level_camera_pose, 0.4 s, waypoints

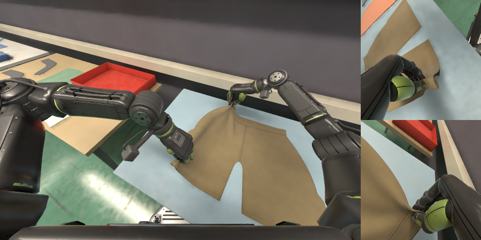R 271 431 502, -15 99 8, -81 -17 57, 0, tips 16 31 124, 21 46 124, 4 46 125, -12 47 122, -27 48 109. L -15 405 183, -14 98 15, -91 -19 37, 0, tips 16 -57 121, 20 -71 125, 4 -70 125, -13 -64 121, -28 -68 109. Base. Head 0 49. Camera 1376, 0 75 66, 100 0 0
R568608375485599508419483557000t500500500i500500500m500500500r500500500l500500500 L496601296486598515409481537000t500500500i500500500m500500500r500500500l500500500 B500500500 E500500

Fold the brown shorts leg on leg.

R568607375484598509419482556000t504539480i497479489m501490494l500501500 L497600295485598516409480537000t504470480i499521494m501511497r500499500l500499500
